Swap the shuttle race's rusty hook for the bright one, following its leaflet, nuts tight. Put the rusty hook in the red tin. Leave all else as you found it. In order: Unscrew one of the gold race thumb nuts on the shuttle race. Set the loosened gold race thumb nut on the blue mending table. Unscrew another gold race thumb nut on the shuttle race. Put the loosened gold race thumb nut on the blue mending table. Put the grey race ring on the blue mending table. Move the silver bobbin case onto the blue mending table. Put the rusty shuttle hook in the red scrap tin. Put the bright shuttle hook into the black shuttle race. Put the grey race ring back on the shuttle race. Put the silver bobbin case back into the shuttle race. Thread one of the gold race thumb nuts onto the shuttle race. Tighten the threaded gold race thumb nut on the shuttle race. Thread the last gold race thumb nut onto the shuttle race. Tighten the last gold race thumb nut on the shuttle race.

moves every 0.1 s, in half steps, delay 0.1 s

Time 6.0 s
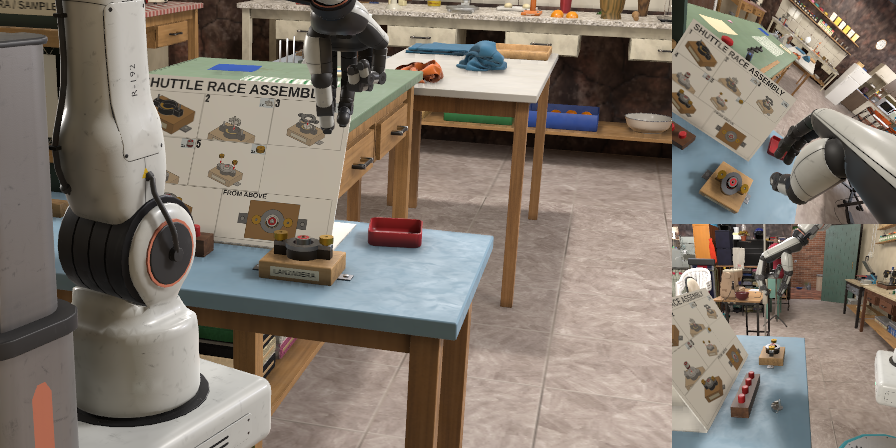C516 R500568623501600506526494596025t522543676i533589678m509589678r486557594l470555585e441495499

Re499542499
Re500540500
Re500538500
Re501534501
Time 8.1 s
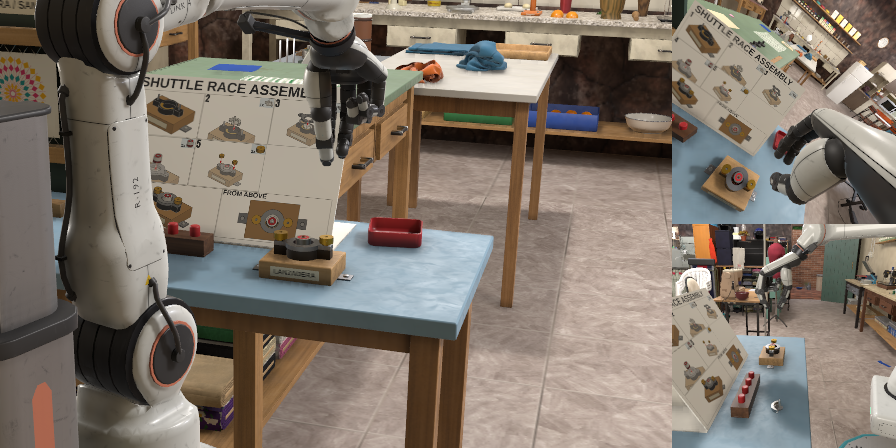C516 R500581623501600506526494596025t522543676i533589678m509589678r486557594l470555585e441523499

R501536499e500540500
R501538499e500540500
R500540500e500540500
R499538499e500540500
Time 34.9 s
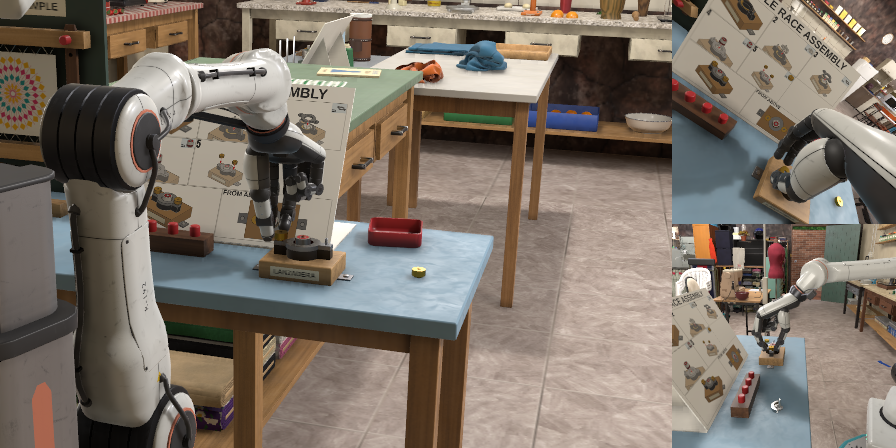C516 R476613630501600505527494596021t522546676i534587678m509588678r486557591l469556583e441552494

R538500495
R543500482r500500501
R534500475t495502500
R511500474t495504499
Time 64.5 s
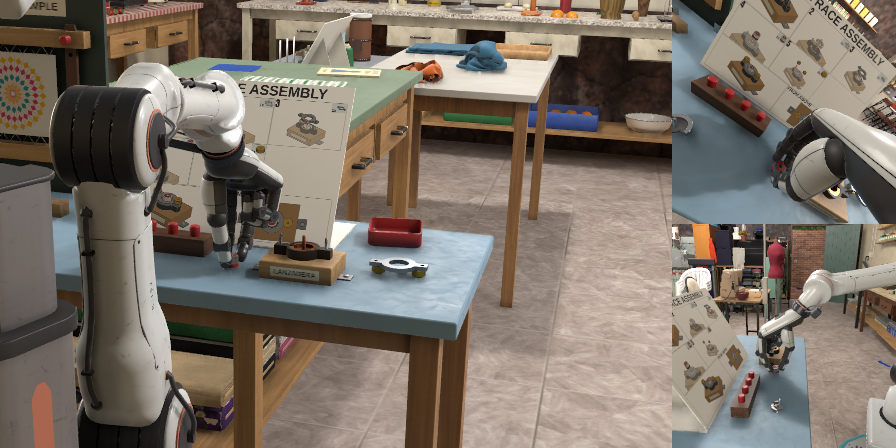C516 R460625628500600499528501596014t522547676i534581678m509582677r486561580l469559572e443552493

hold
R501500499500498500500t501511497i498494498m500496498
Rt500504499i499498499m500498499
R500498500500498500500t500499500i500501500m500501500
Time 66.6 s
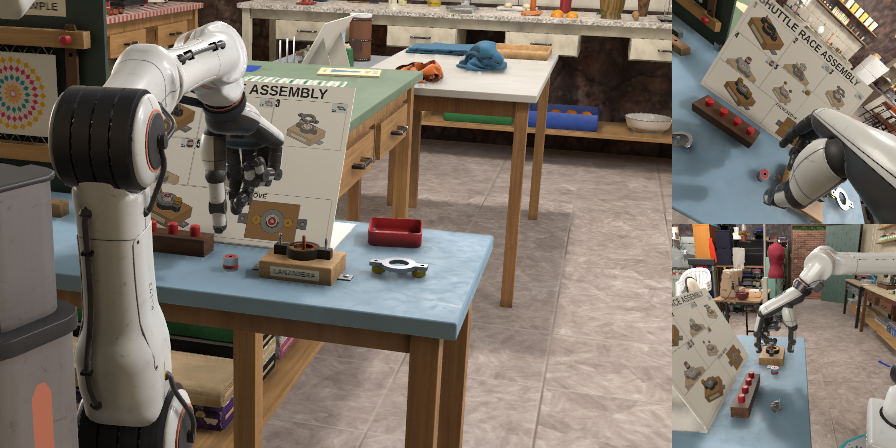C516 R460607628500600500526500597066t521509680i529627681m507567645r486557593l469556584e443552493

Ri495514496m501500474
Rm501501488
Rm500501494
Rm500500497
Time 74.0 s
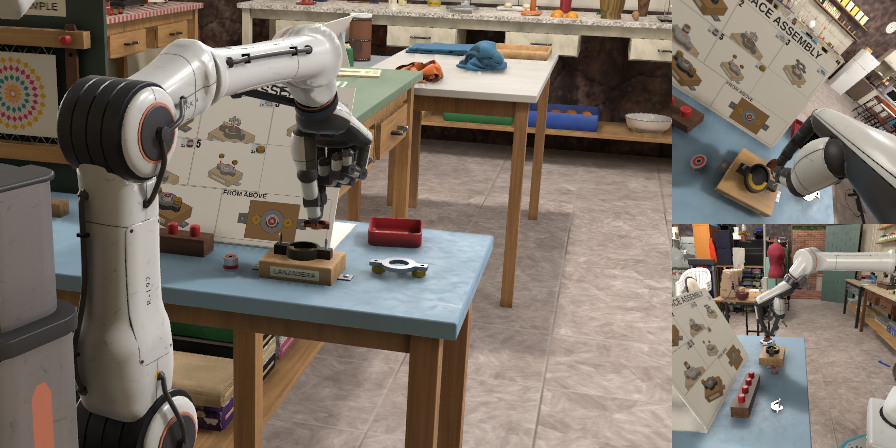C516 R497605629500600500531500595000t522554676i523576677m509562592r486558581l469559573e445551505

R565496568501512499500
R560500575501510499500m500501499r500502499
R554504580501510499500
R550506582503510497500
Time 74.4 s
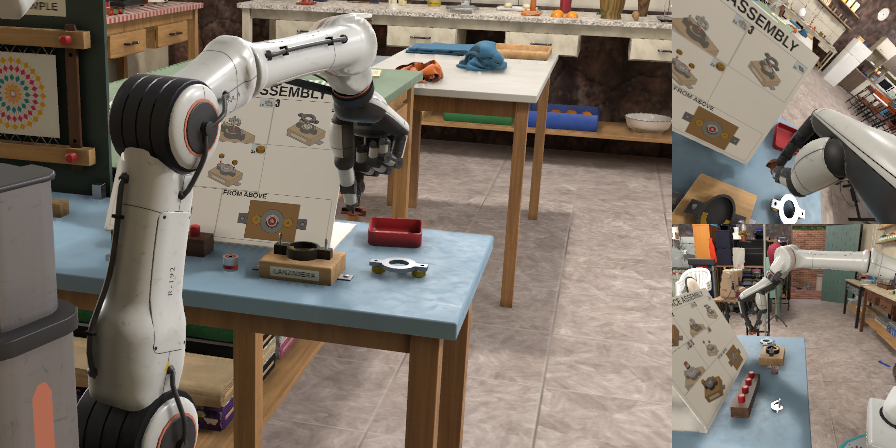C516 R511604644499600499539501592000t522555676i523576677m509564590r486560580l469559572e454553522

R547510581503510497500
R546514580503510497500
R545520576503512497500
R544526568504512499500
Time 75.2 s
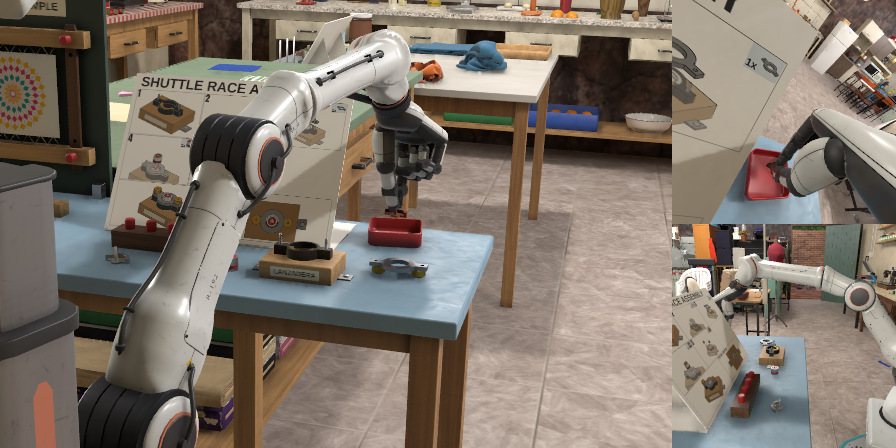C516 R530614673499600499552501586000t522555676i523576677m509564589r486561580l469559572e470569553

hold
hold
R497502497501502499500
R495510494
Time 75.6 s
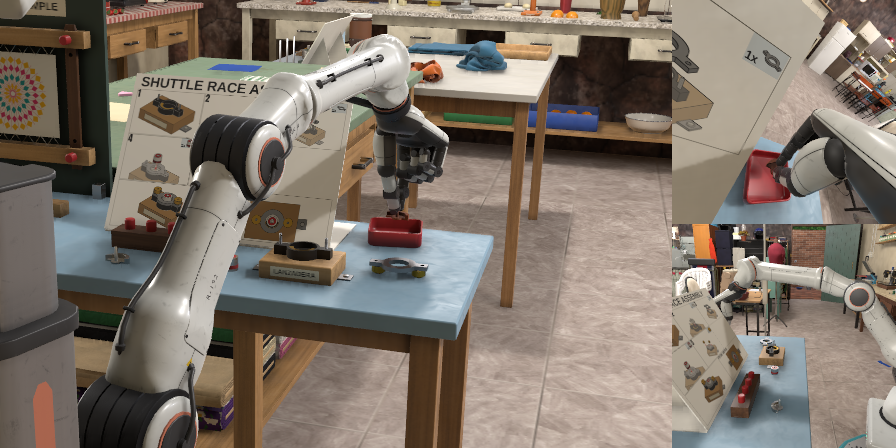C516 R530614674500600500552500585000t522555676i523576677m509564589r486561580l469559572e470569553

R496520496
R500528497
R500528497
R500520497
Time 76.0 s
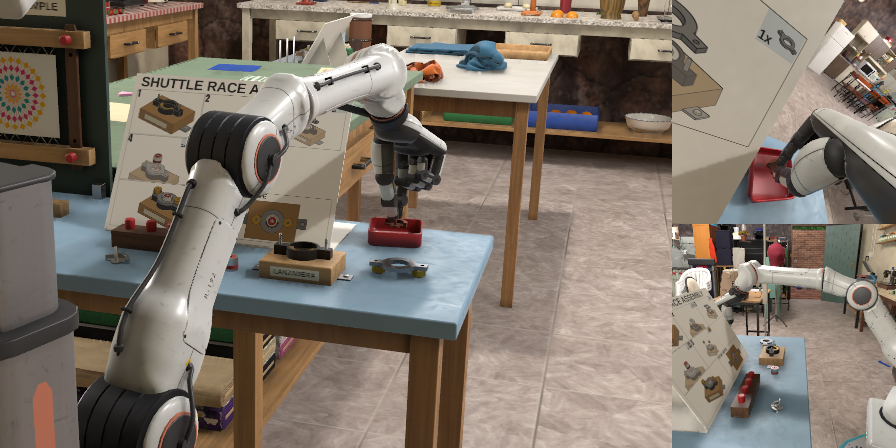C516 R530619673500600500553499585000t522555676i523576677m509564589r486561580l469559572e469568551

R499510499
R499506499
R500502497
hold
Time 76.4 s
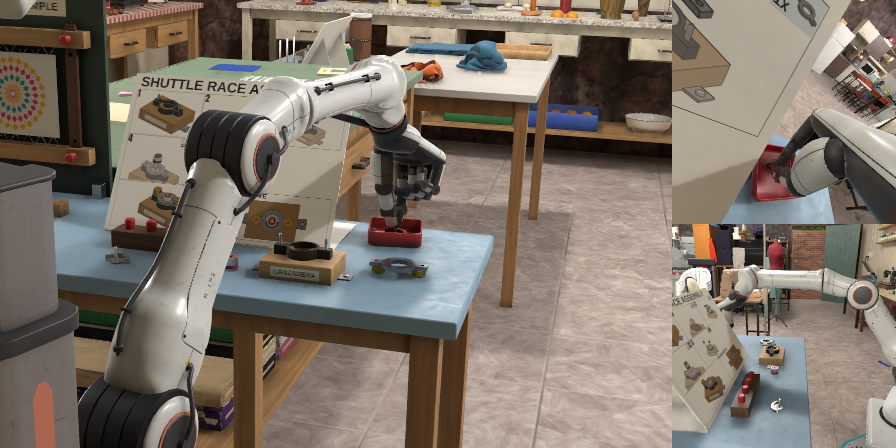C516 R530623673500600500553499585000t522555676i523576677m509564589r486561580l469559572e469568551

hold
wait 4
R499496499t503514495i502488496
hold
hold
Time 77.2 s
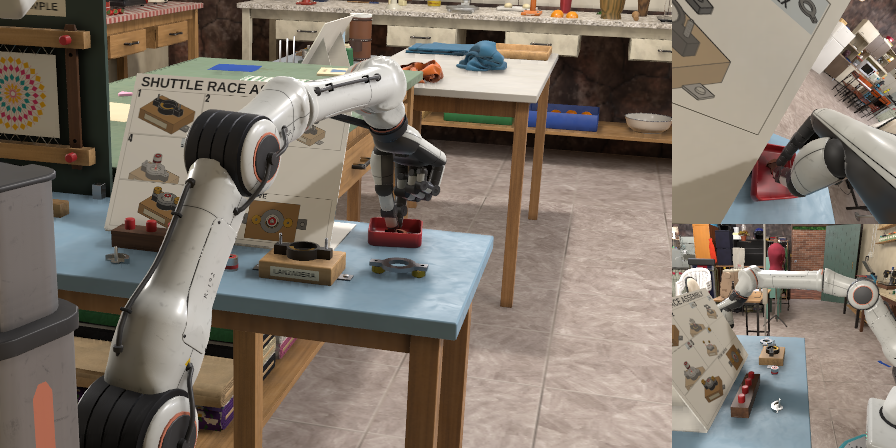C516 R530623673500600500553499585000t522555676i523576678m509564589r486561580l469559572e469568551

hold
Rt501506498i501493498
R500498497500502500500t500499500i500499500
Ri500501500
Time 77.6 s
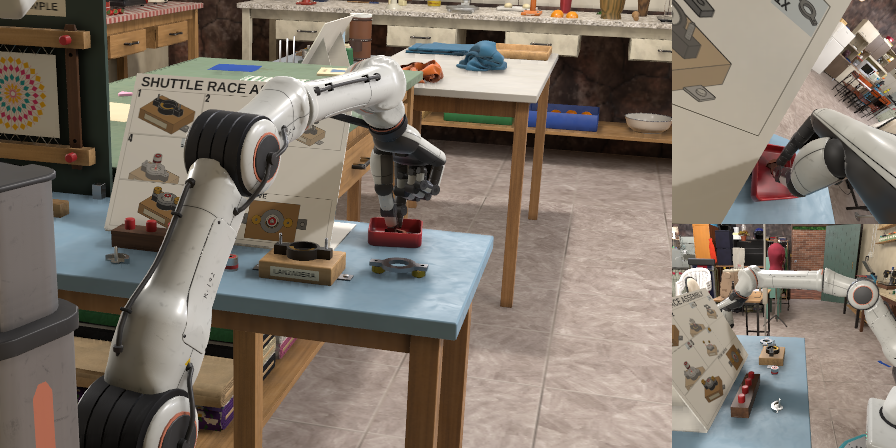C516 R530623673500600500553499585000t522555675i523577678m509564589r486561580l469559572e469568551

R500498497500502500500t500499500i500502500
R500498497500502500500t500499500
R499498499500504500500t500497500i499503500
R499496499t500490500i498511499m500497504r500497504l501498504
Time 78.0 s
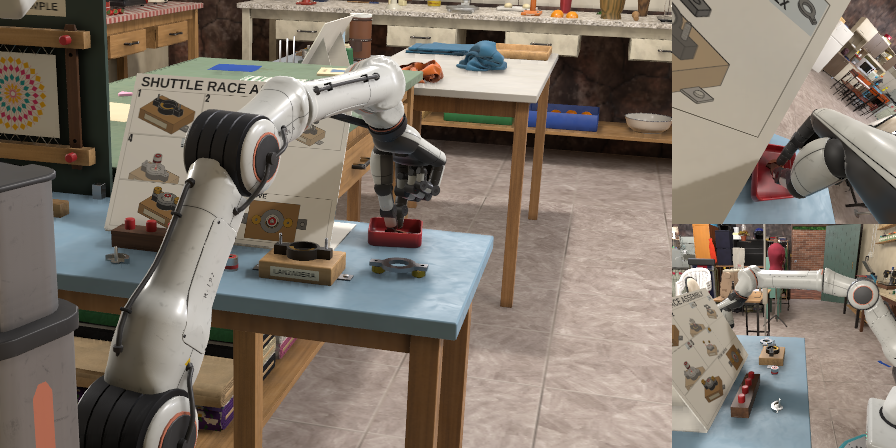C516 R530623673500600500554500584000t522553676i523579678m509564589r486561580l469559572e468568551

Rt500485501i498516500m500499505r500496505l500498505
R501490499t500481501i499519500m500498510r500497509l501498508
R501482499t500481501i500518501m500501507r500499505l501499506
R500472497t500488500i500512500m500500504r500500504l500500504
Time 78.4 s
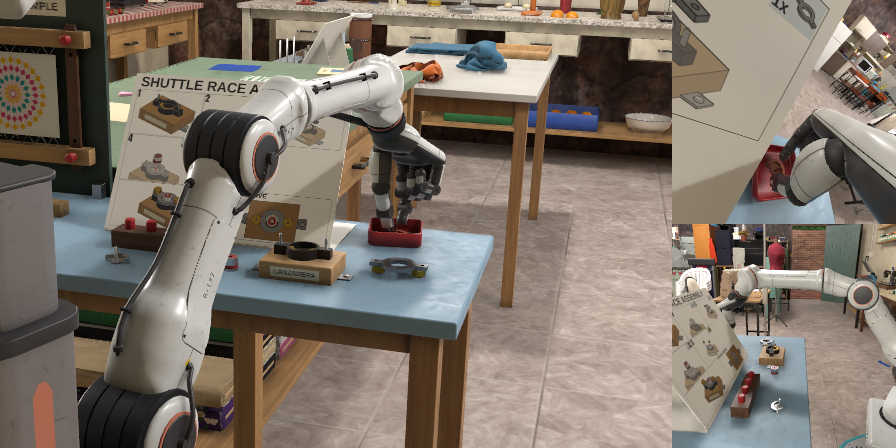C516 R530622673500600500555500583018t521539676i522594678m509562595r486557585l469557577e468568551

R496464493500502500500m500500503r500500503l500500502
R485460465500504500500t500499500m500499506r500500503l500500503
R469460436500506500500r500500503l501499503
R455464419500506500500r500500503
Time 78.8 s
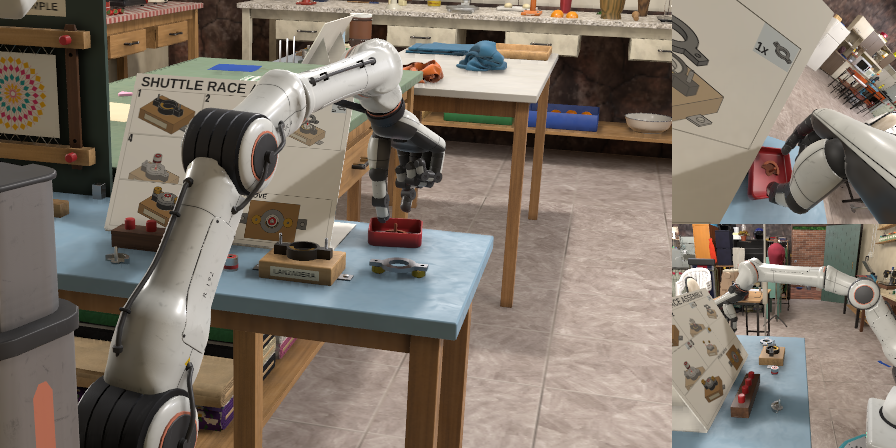C516 R528615670500600500557500582036t521527677i522606678m509562602r486557591l469556582e467566549

R447476416499506501500
R440484417499506501500
R434488422499506501500
R425488430497506500500
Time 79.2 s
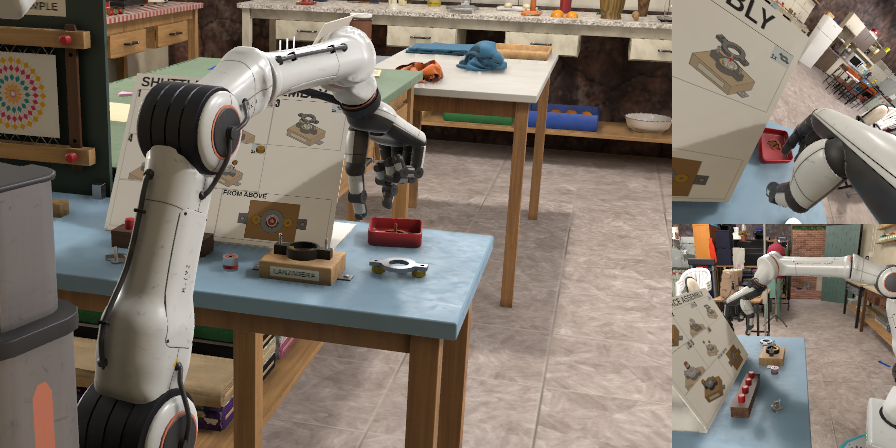C516 R517610653500600502561499580036t521527677i522606678m509562605r486557593l470555584e457555530

R419490438496506501500
R416494447496506501500
R411496454496506501500
R404496463499506501500
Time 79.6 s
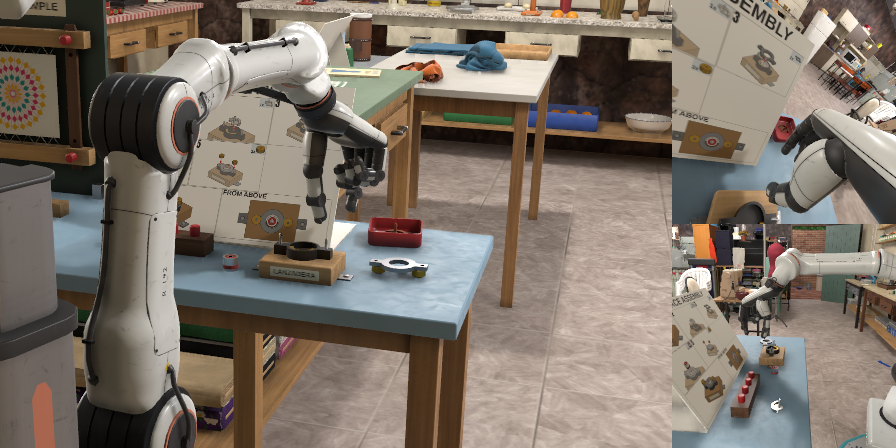C516 R500608640501600502565498576036t521527677i522606678m509562605r486557593l470555584e448551513

R402496470499506501500
R402498479497504503500
R399500487497504503500
R397502491497506503500
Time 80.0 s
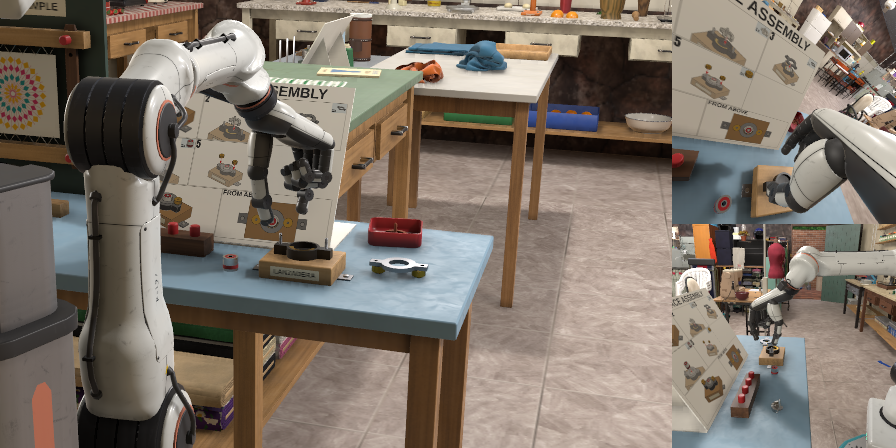C516 R479607633501600502568498573036t521527677i522606678m509562605r486557593l470555584e444551502

R398502495499506501500
R398504498499504501500
R398506501497504503500
R399506503497504503500
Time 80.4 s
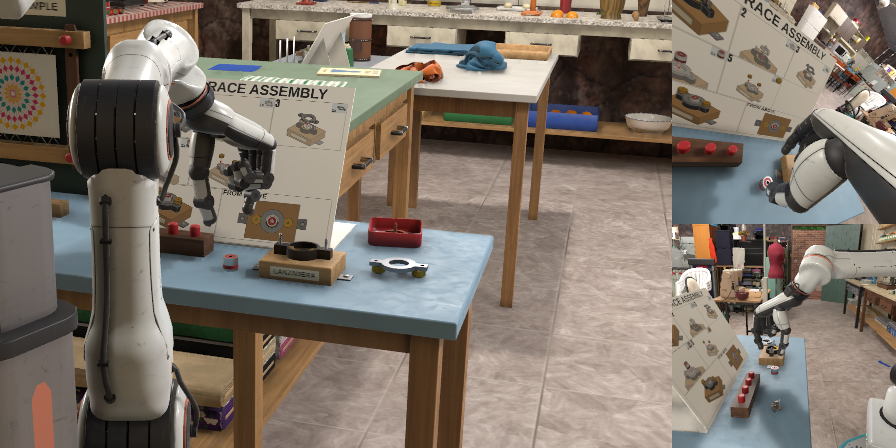C516 R457608632501600502571498570036t521527677i522606678m509562605r486557593l470555584e445551501

R401508504497506503500
R399512503499506501500
R399516503500506503500
R402520500500506503500
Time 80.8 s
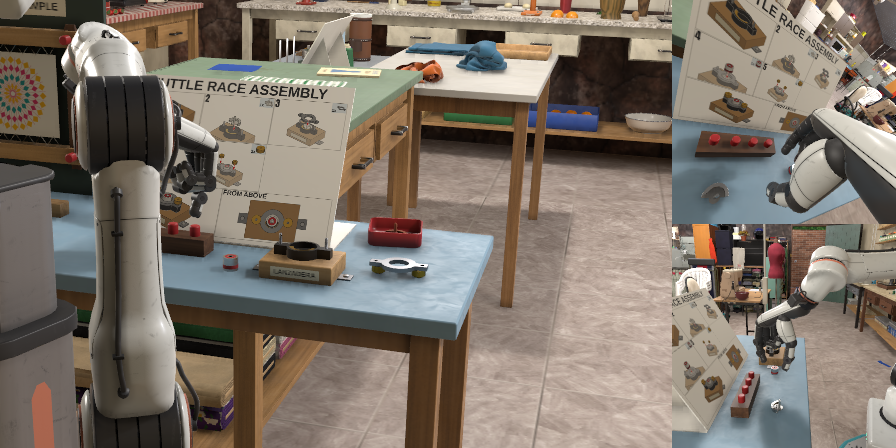C516 R435610633501600501575498567036t521527677i522606678m509562605r486557593l470555584e444551508

R412524499500504503500
R434528498497504503500
R458530498497504503500
R479520500500504503500
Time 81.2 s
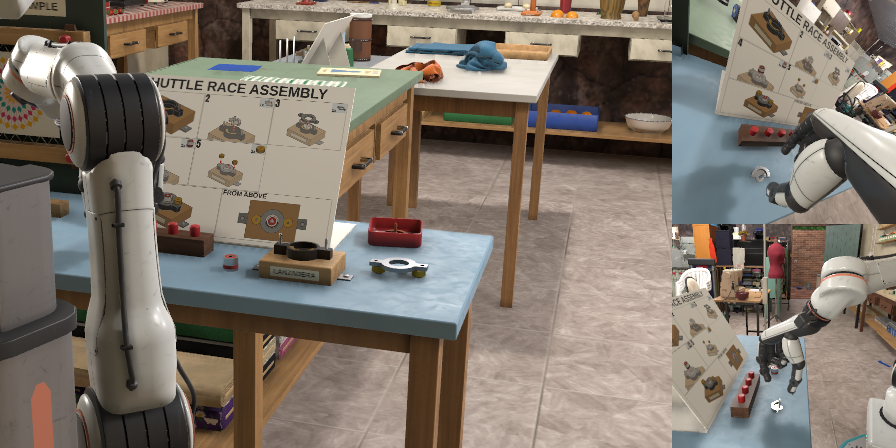C516 R416615633501600501578499563036t521527677i522606678m509562605r486557593l470555584e440552515

hold
R501498499
hold
R501500499
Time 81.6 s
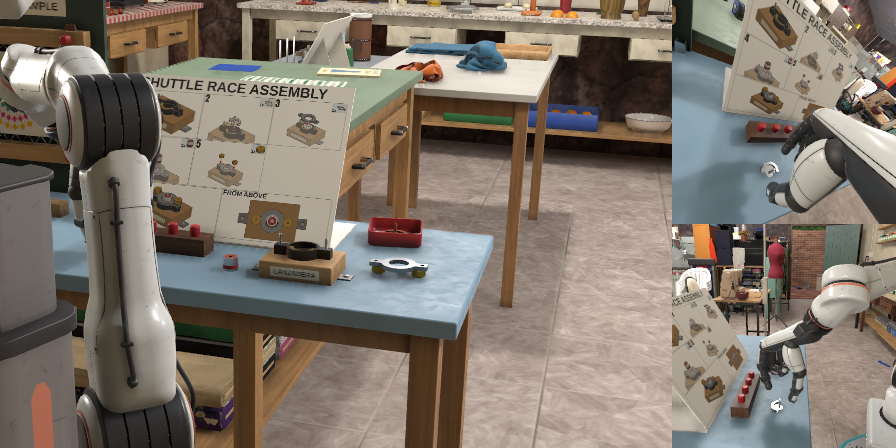C516 R413618633500600501579499562036t521527677i522606678m509562605r486557593l470555584e438552517

R503512500499500501500
R503524500499502501500
R501526499
R501520499
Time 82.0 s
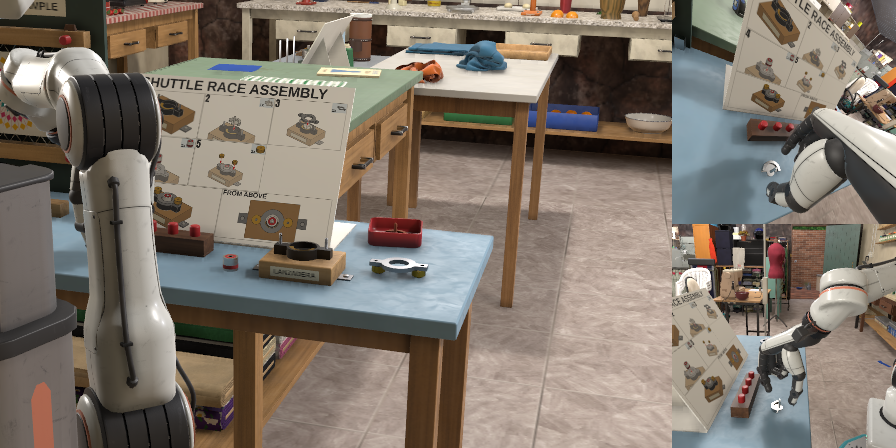C516 R413621633500600500579501561036t521527677i522606678m509562605r486557593l470555584e438552517

R501512499
R501506499
hold
hold
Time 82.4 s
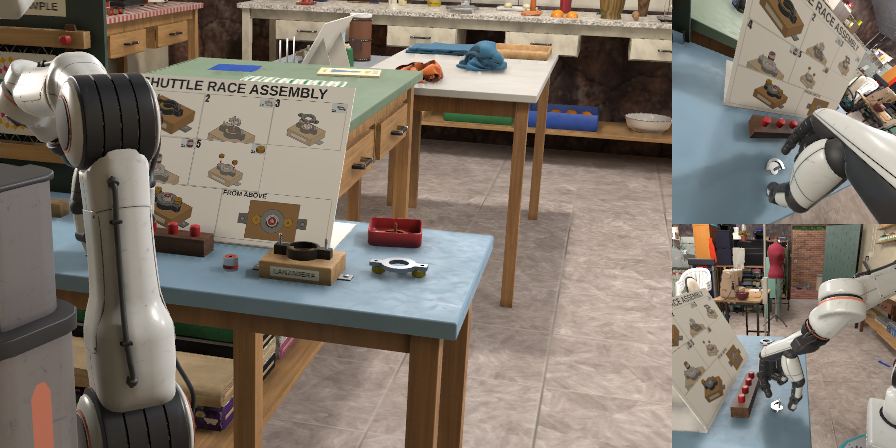C516 R413624633499600500579501561036t521527677i522606678m509562605r486557593l470555584e438552517

hold
hold
hold
R501500499
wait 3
Rt500506500i500495500
hold
Ri500495500
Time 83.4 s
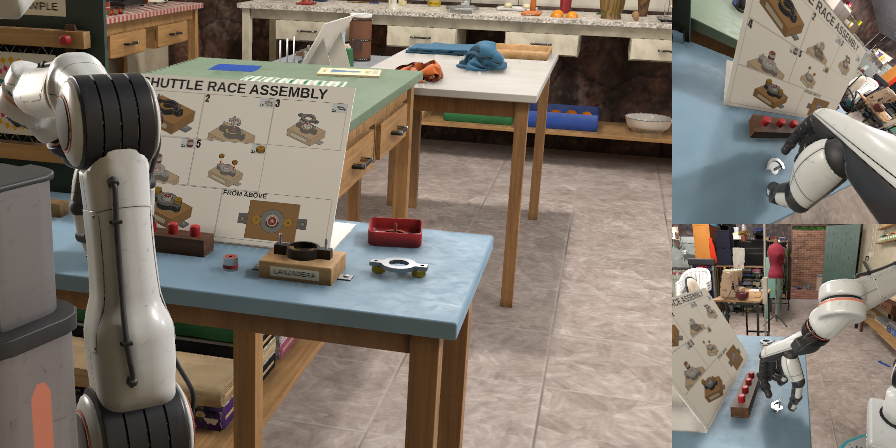C516 R413624633499600500579501561034t521528677i522605678m509562605r486557593l470555584e438552517

Rt500505500i500495500
Rt500504500i500495500
Rt500504500i500495500
Rt500505500i500495500
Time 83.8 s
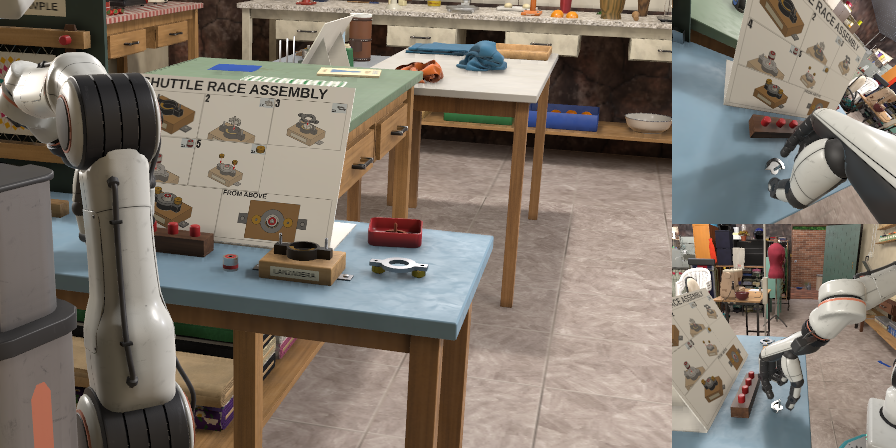C516 R413624633499600500579501561024t522535677i522598678m509562605r486557593l470555584e438552517

Ri500495500
Rt500505500i500495500
Rt500505500i500495500
Rt500505500i500495500
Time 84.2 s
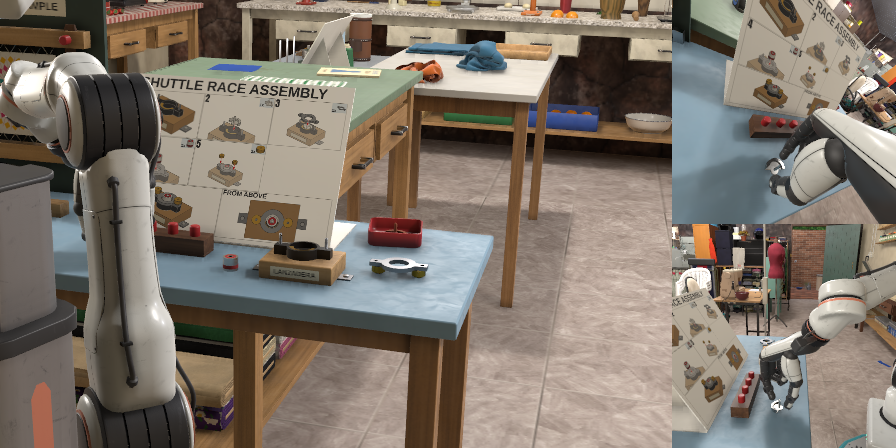C516 R413624633499600500579501561016t522540677i522593678m509562605r486557593l470555584e438552517

Rt500505500i500494500
Rt499505500i500494500
Rt499505500i500494500
Rt500505500i501494500
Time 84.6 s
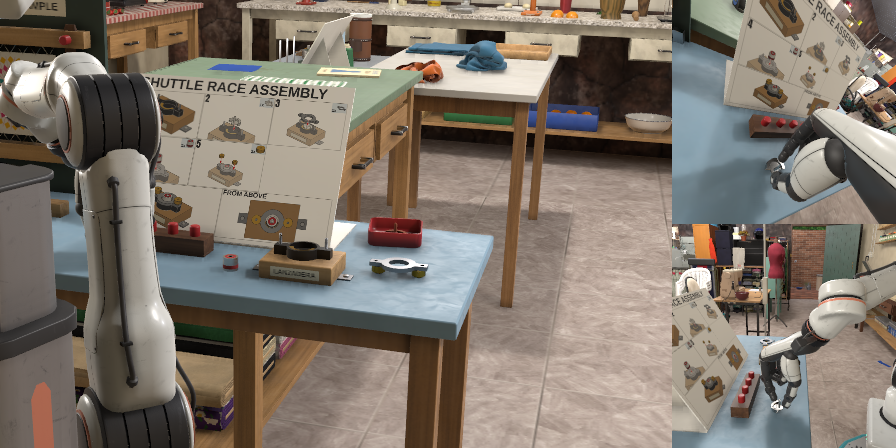C516 R413624633499600500579501561007t522546677i522586678m509562605r486557593l470555584e438552517

Rt500505500i501494500
Rt500505500i501494500
Rt500505500i500494500
Rt500505500i500494500
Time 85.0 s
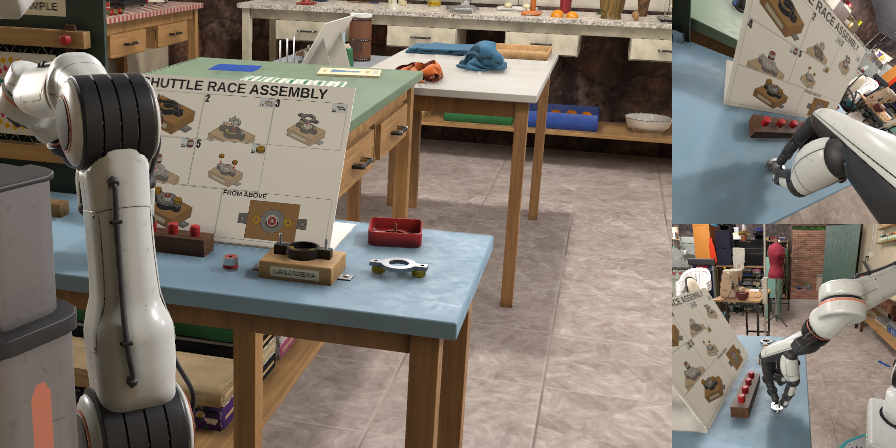C516 R413624633499600500579501561000t521552677i523579679m509562605r486557593l470555584e438552517

Rt500503499i500496499
Rt501508497i502491496m500500498r500500498l500500498
Rt501514494i502487494m500499495r500500496l501500496
Rt502518494i503487494r500500496l501501496
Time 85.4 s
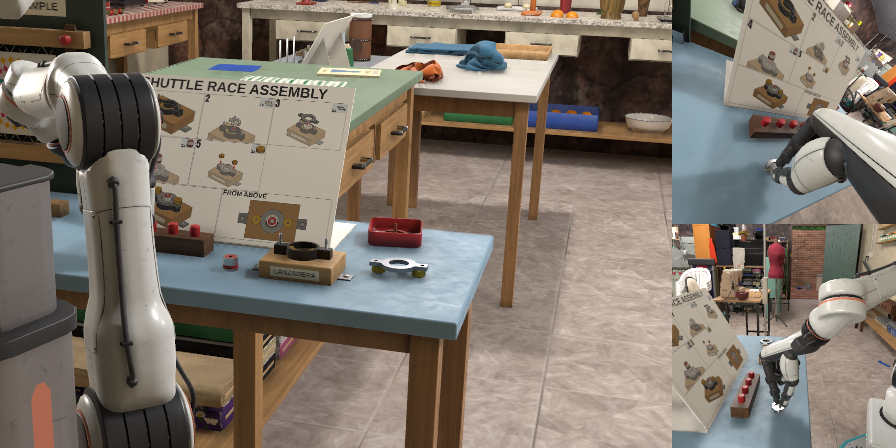C516 R413624633499600500579500561000t521552677i523575679m509562605r486557593l470555584e438552517

R503498500i503485495m500500495r500500496l501501496
R503488500i503484495m500500495r500500496l501501496
R504470499t502514496i502483494r500501496
R517448498497498500500m500500496r500501496l500501497
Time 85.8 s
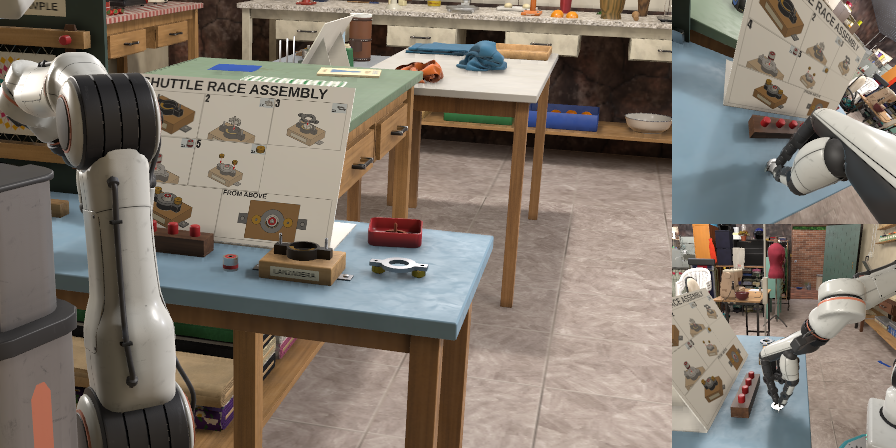C516 R413624633499600500579501561000t521556676i524577679m509561598r486557588l470557579e438552517

R540430496496496501500m500500496r500501496l500501497
R563430494494496503500
R582442492493496504500m500501496r499501497l500501497
R597456493494496503500
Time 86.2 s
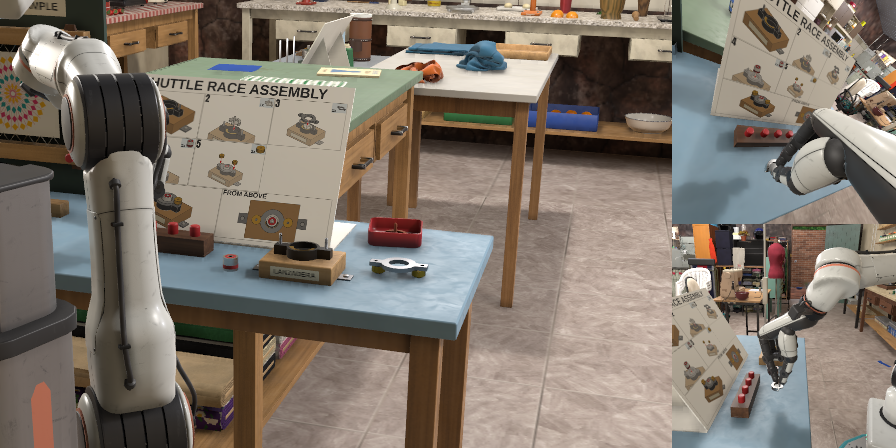C516 R421611632499600497578503563000t521555677i523576679m509561593r486558583l470558575e440551515

R599466493494496503500m500501497r499502498l500501498
R604474492493496501500m500502498r500502498l500501499
R602482490494494500500
R604488492494494500500
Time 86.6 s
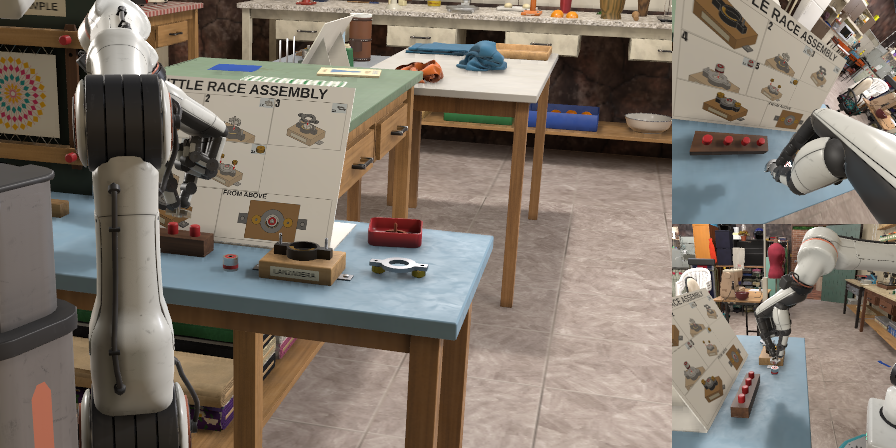C516 R443603631496600491575509565000t521555677i523576679m509563590r486560580l469559573e444551510

R607494492496496501500
R604500492496496501500
R605504491494496500500
R604514492494496500500
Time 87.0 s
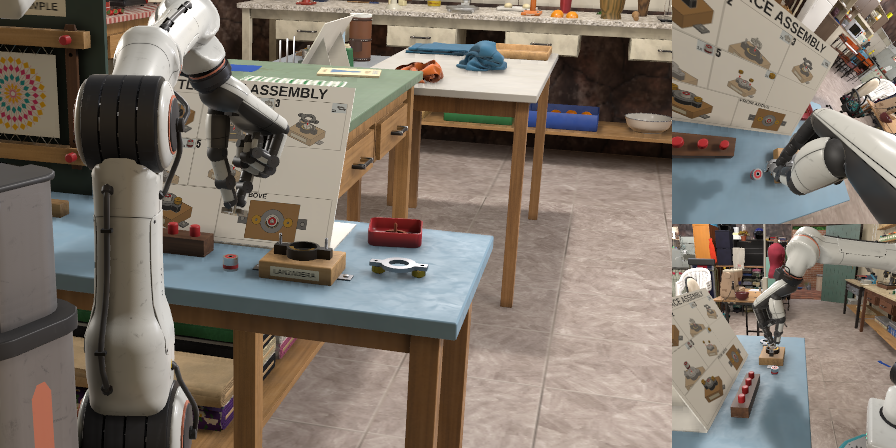C516 R466602629494599487572513568000t521555677i523576679m509564589r486560580l469559572e445551509

R599524493494496500500
R582532492494496500500
R554538494496496498500
R527532497497498497500
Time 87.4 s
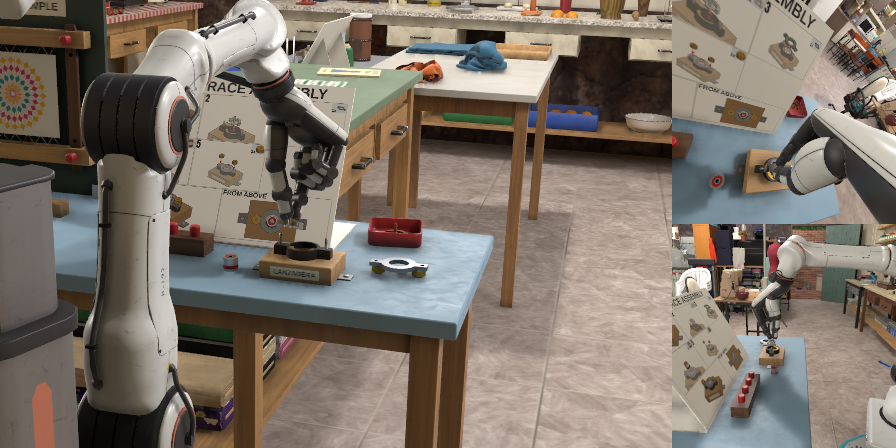C516 R487606627493598482569518570000t521555677i523576679m509564589r486560580l469559572e447551513

R510516499
hold
hold
hold
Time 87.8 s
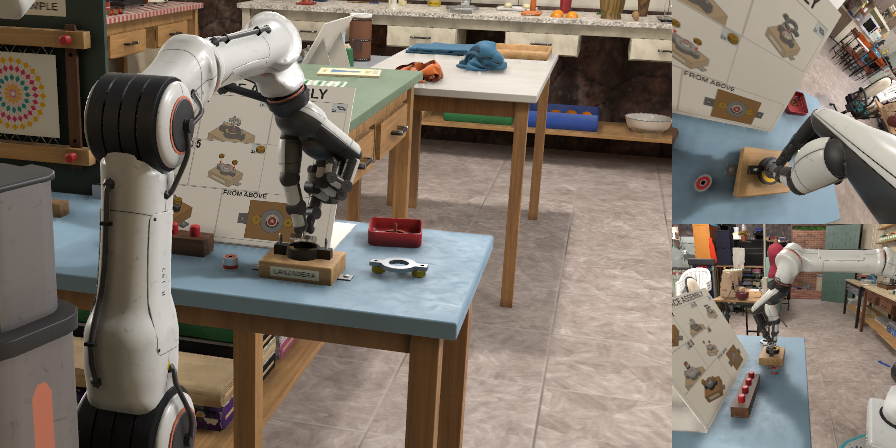C516 R490611627494598480568518570000t521555677i523576679m509564589r486560580l469559572e447551514

hold
hold
R499498499
hold
hold
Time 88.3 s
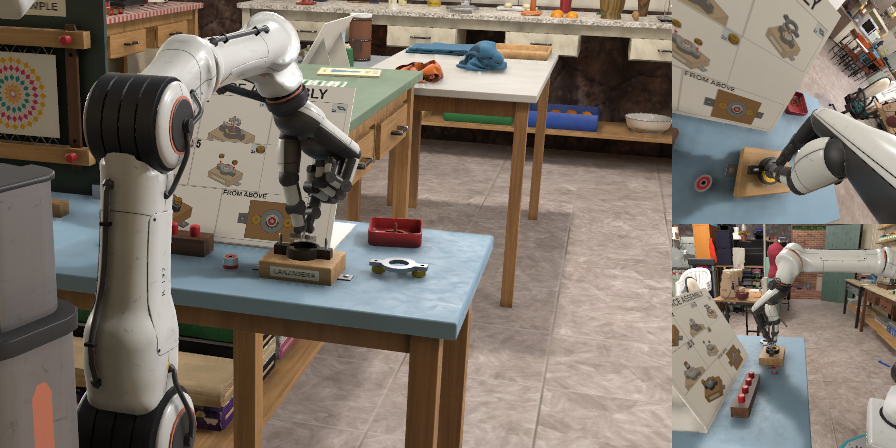C516 R490611627495598480569518571000t521555677i523576679m509564589r486560580l469559572e447551514

hold
R500498497503502497500
R499498496507506496500
R497500494509508495500
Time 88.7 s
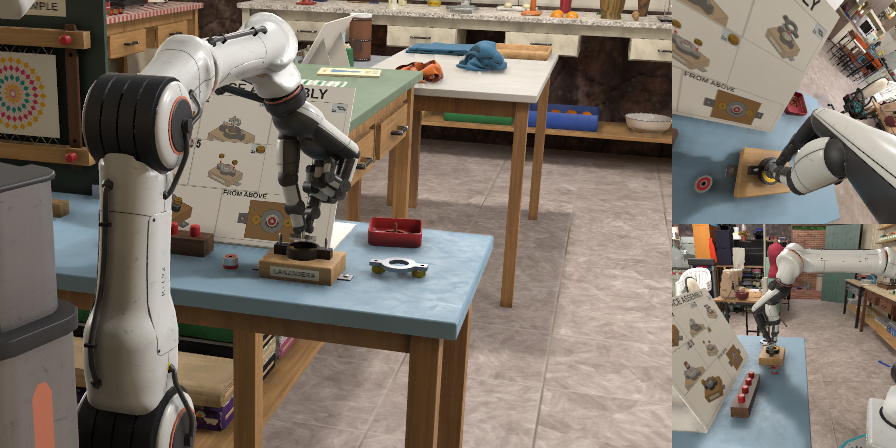C516 R490611627496598482570516570000t521555677i523576679m509564589r486560580l469559572e447551513

R500502494507506493500
R500502497
R500506497501502499500
R500506497
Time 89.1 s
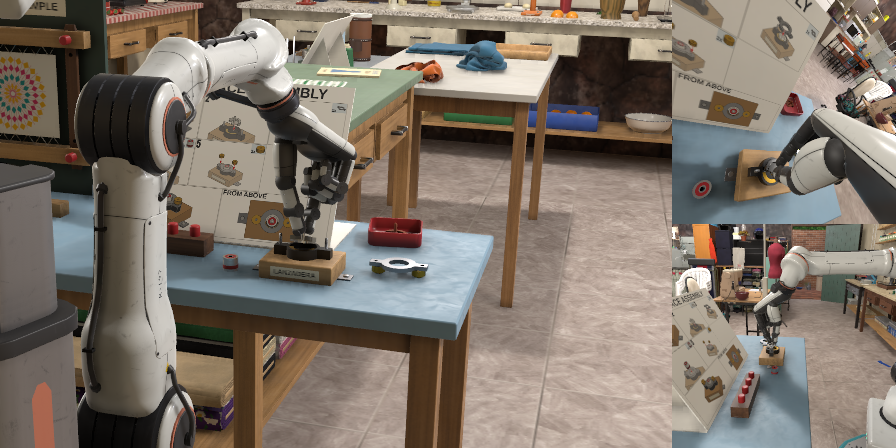C516 R490612626498599486573511568000t521555677i523576679m509564589r486560580l469559572e446551509

R500504497
R500502500504500499500
R501502501511500498500
R500500497517500495500
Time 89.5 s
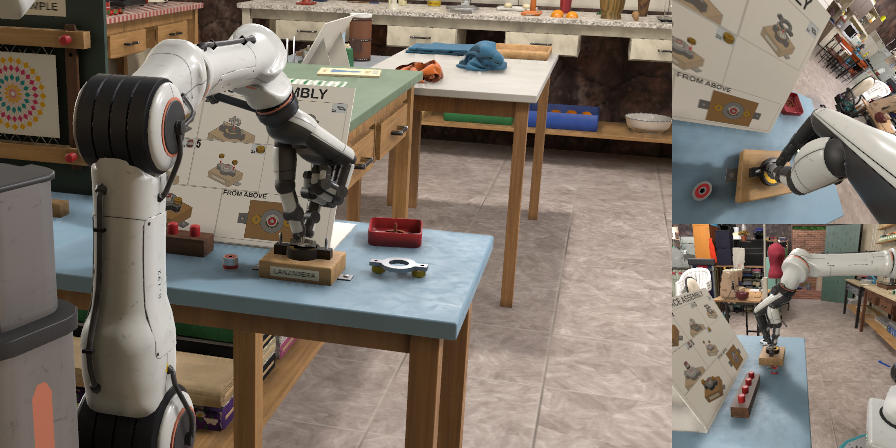C516 R490613627499599489573509568000t521555677i523576679m509564589r486560580l469559572e446551508

R498500491522500494500
R496502490520500495500t504516495i503485494r499501499
R499502490514500495500
R499504493510500496500
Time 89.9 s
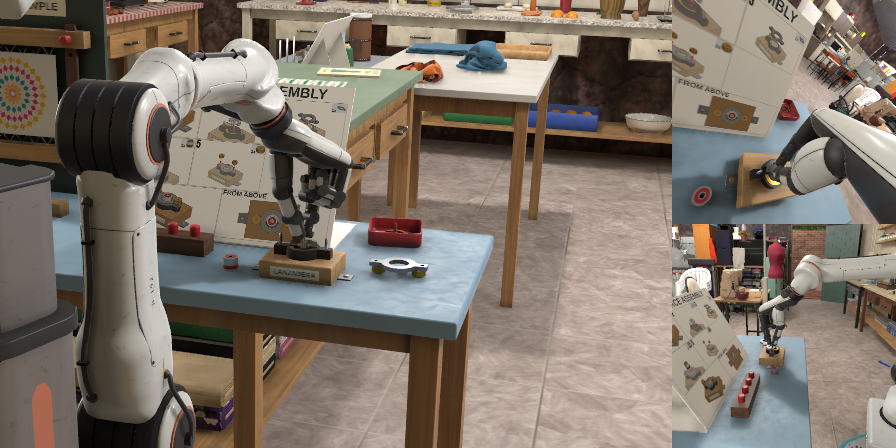C516 R490614626503600502573497568000t521555677i524576678m509564589r486561579l469559572e443551499

R497506494507500499500
R499506496
R500506497
hold
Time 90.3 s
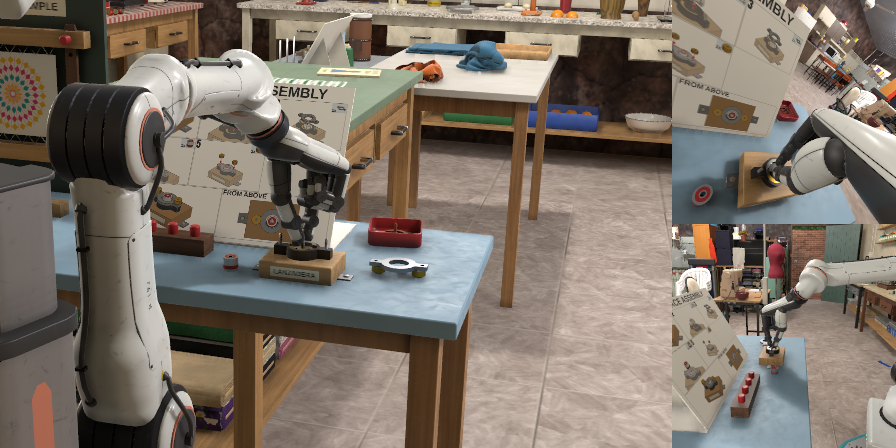C516 R490615625504600506573493568000t522555677i524576678m509564589r485561579l469560572e442551495

hold
hold
Rt502508498i501492498
R501498499500498500500t499500500i500499500
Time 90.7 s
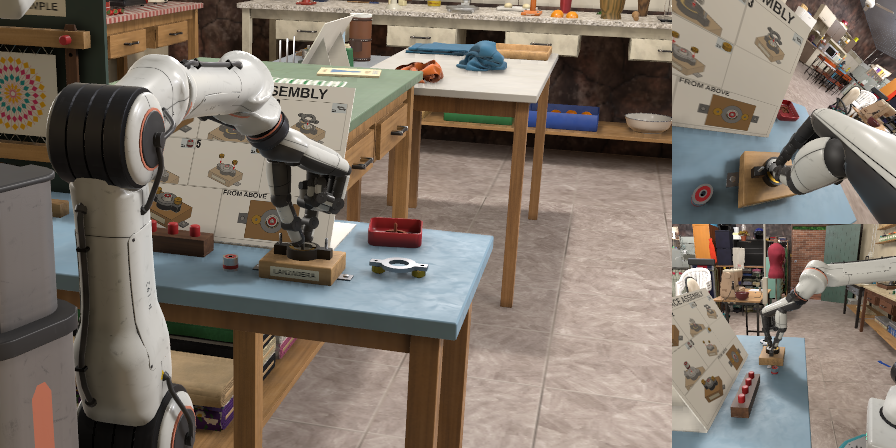C516 R490615625504600506573493568000t522555677i524576679m509564589r485561579l469560572e442551495

Rt500499500i500501500
R501500499500498500500t500498500i500501500
R501500499500496500500t501498499i500502499
Rt501497500i500502500
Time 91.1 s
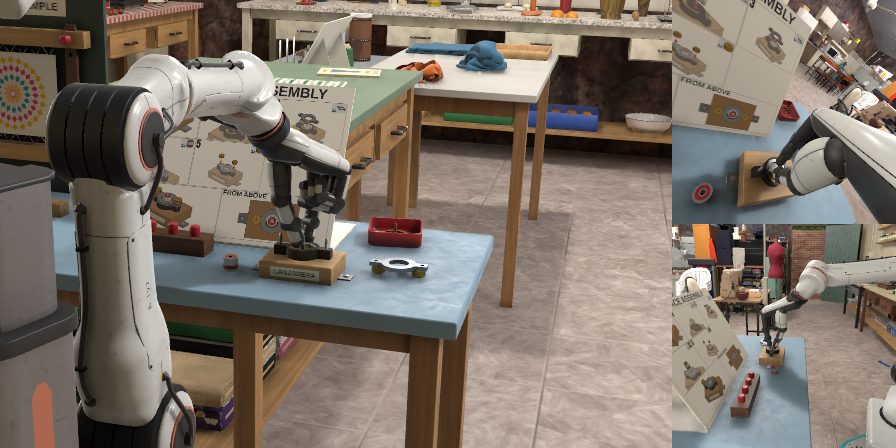C516 R490615625504600506572493569000t521553677i524578679m509564589r485561579l469560572e442551495

R500498500500498500500t500492500i498509499m500497504r500498505l501497503
R499496499i498509500m500499505l500498504
R500488497m500498511r500498510l501497508
R501476499i499503500m500501507r500499507l500500505
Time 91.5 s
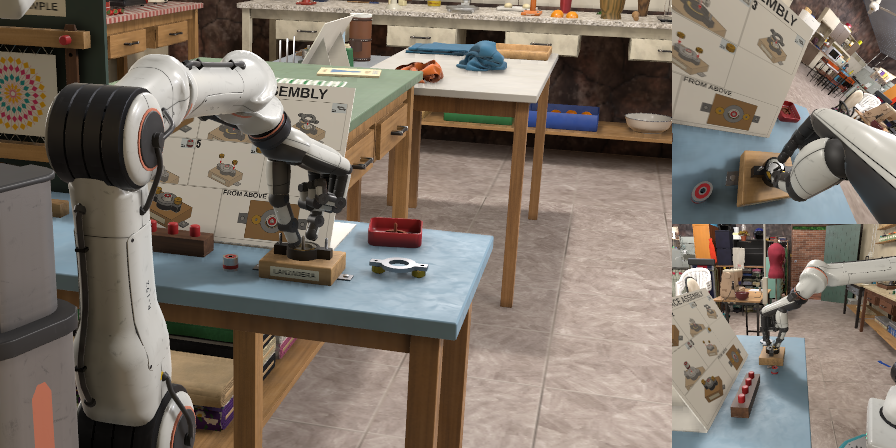C516 R490615625504600506571493570008t521546677i523586678m509562593r486559584l469557576e442551495

R500466500m500500504r500500505l501499503
R500462500m499500503r500500503l501500502
R501474499m499500503r500500503l501500502
Rl501500502
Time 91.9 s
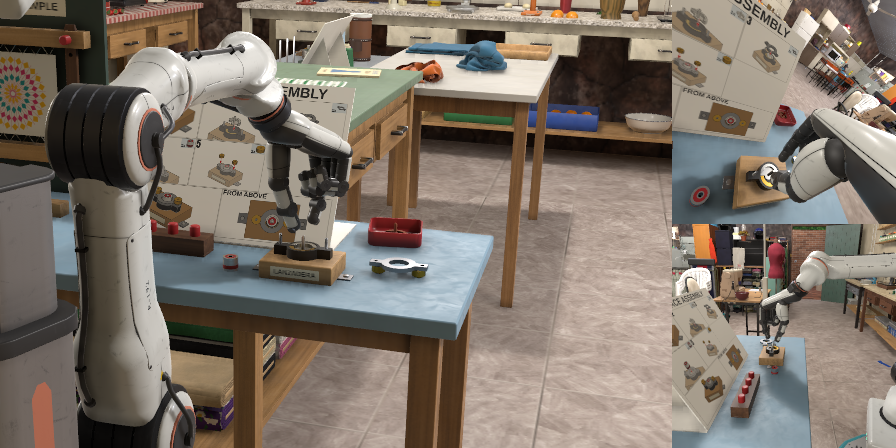C516 R490608625504600506571493570009t521545677i522588678m509562600r486558591l469556581e442551494

Rm500500503r500499502l500500503
Rm500500503
Rr500499501
Rt500494501i500509502m500500507
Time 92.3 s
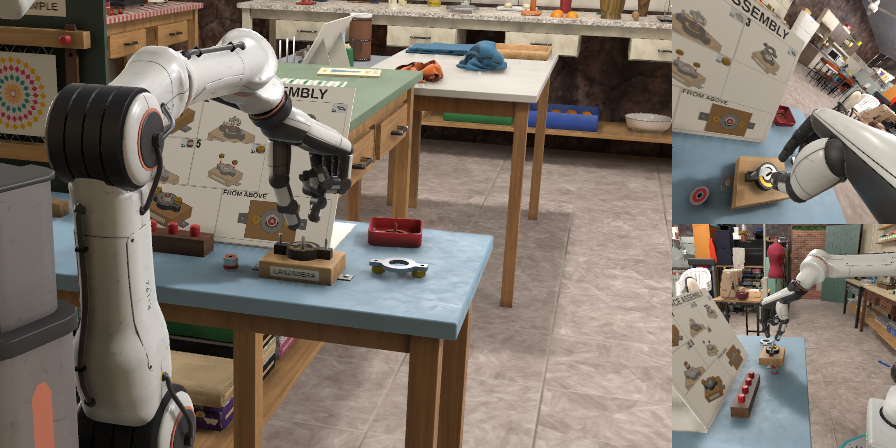C516 R490607625504600506571493570009t521545677i522588678m509562604r486557593l469556584e442551495

Rt499476504i501525504m499502528
Rt500459502i504539503m497530559
Rt500449497i509547497m496575564l501499500
Rt501462495i508534495m501574542
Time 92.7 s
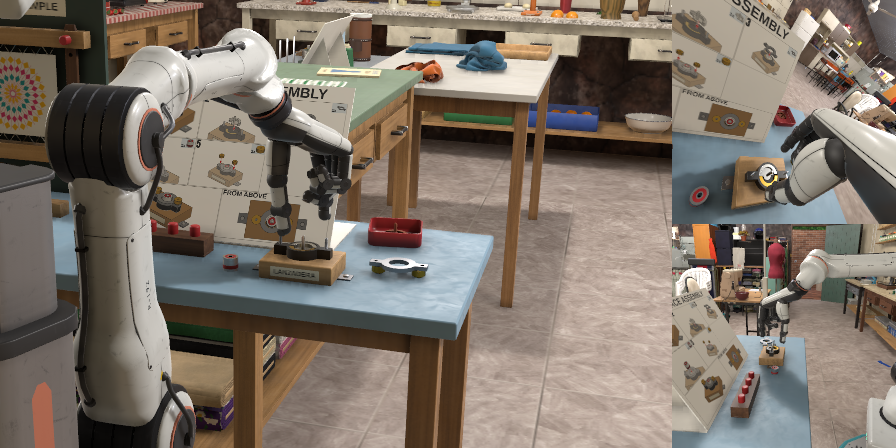C516 R490607625504600506571493570062t521514680i524620682m507575651r486557594l469556584e442551495

Ri508521496m503550513
Rm503524500
hold
hold
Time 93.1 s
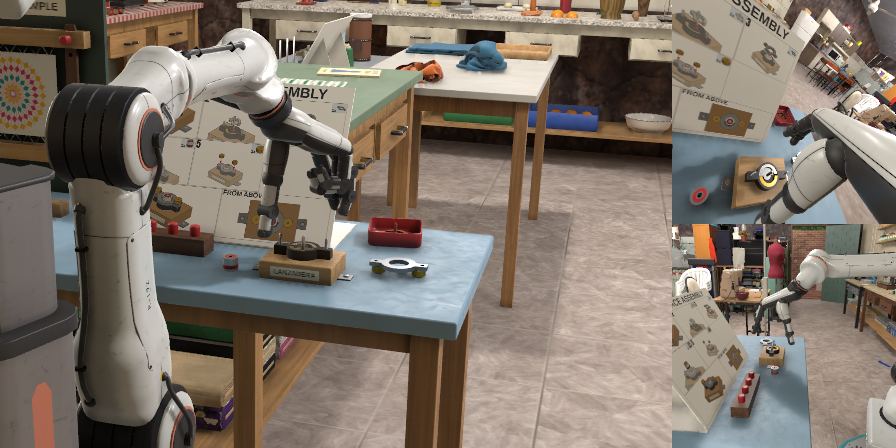C516 R490607625504600506571493570136t521485675i534648677m508644678r486557594l470555584e442551495

R510486499500492500500t500505501i500498500m500497500
R524476500499484501500t500511501i500493500m500490500
R550476501497478503500t500515501i500489500m500487500
R575484502497472503500t500513500m500487500
